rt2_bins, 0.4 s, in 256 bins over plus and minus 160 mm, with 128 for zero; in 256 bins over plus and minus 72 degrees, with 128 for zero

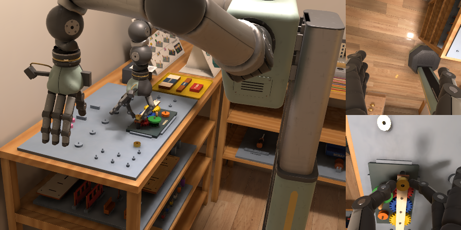R 443 -190 82, 1 0 -100, 100 1 1, 21, tips 0 -22 145, 23 94 136, 0 17 146, -23 89 139. L 447 393 326, 0 0 -100, 0 -100 0, 126, tips 0 76 145, 23 -74 147, 0 -74 147, -23 -74 147. Base. Camera 48 1258 806, 16 -89 -43, -98 -21 6

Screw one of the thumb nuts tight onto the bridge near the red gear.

0 128 128 128 128 128 140 207 128 124 129 128 128 128 128 132 129 128 128 128 128 128 128 128 128 128 0 128 128 128 128 128 128 128 128 128 128 128 128 128 128 128
